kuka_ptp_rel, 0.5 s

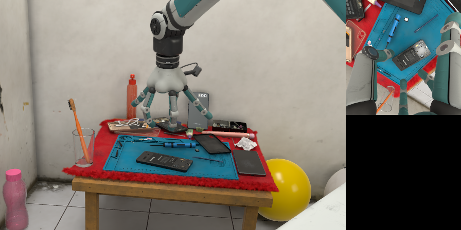R joints 11 44 77 -7 54 -125, 704 -143 128, 6 -11 -99, -47 88 -12, 73, tips 0 -45 147, 109 -35 132, 26 36 147, -26 36 147, -110 -36 132. Torso joints 157. Camera -4 525 460, 68 -66 -31, -68 -73 6

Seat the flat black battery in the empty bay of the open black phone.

END
